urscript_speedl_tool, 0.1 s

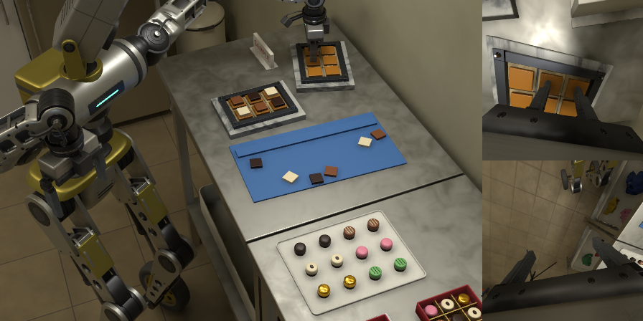R -360 1014 989, 0 100 0, 59 0 81, 110. L 160 1282 1808, 0 100 5, -3 -5 100, 44. Base. Camera 1329, -3 69 72, 100 4 0

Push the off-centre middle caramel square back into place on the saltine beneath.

speedl(in_tool([0.000, 0.000, 0.000, 0.00, 0.00, 0.00]), a=5) # right
rq_move(0) # right
speedl(in_tool([0.000, 0.001, -0.048, 0.17, 0.00, 0.01]), a=5) # left
rq_move(152) # left
set_base([0.000, 0.000, 0.00])
